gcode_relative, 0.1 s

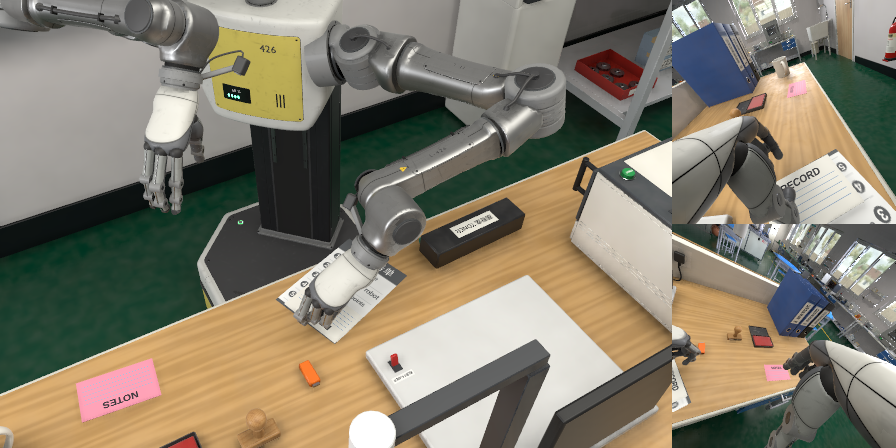R 571 68 266, 0 0 -100, 100 0 0, 104, tips 9 -10 133, 25 112 135, 7 113 135, -11 113 131. L 597 296 41, -11 -22 -97, -89 46 -1, 27, tips 15 -21 123, 17 -81 124, 7 -47 80, -11 -44 71. Camera 1250 512 957, -67 -19 -71, -28 96 0

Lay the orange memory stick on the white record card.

T2 G91 G1 X15.3 Y2.9 Z0.4 A0.0 B-0.2 C-2.7 S28.7
T2 M100 (thumb) -0.9 5.0 1.7
T2 M100 (index) -0.4 -1.2 -0.1
